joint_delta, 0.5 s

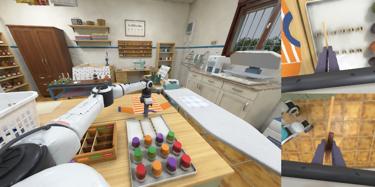R joints 147 64 -117 117 122 -102 4, 339 -300 296, 0 -1 -100, 73 -69 0, 19. L joints 88 47 -91 49 90 -87 -30, 579 461 82, 0 0 -100, -53 -85 0, 4. Torso joints 387. Base. Head 46 25. Camera 135 66 540, 63 65 -42, 72 -70 0

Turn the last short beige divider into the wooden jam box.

R500500500500501500500481 L583592497648509422738496 B500500500 E499500
